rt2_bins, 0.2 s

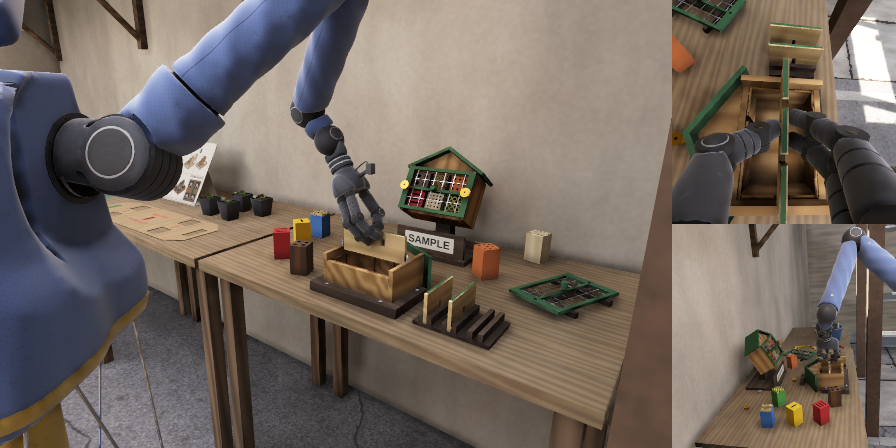R 386 -645 149, -35 -45 -82, -83 55 5, 3, tips 0 -13 176, 15 12 178, -15 12 178. Base. Camera -648 -688 480, 95 12 -28, 13 -99 -1

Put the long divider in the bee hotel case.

0 128 128 120 128 128 128 255 128 128 128 128 128 128 128 128 128 128 128 128
